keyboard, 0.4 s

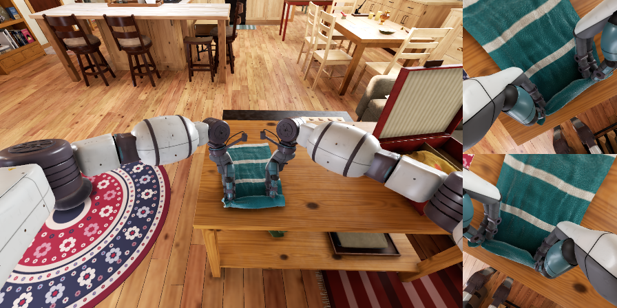R 154 633 425, -13 53 -84, -5 84 54, 0, tips 22 49 152, 30 69 155, 6 66 153. L -4 633 415, 12 53 -84, -6 -84 -54, 0, tips 21 -48 152, 30 -68 155, 6 -65 152. Base. Head 0 45. Camera 1449, 0 71 71, 100 0 0

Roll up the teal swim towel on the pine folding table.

R> r5 s2 z30 thumb 0 -4 0 index 0 5 -1 middle 0 13 0 L> r6 s2 z30 thumb 0 3 1 index 0 -4 0 middle -1 -16 2
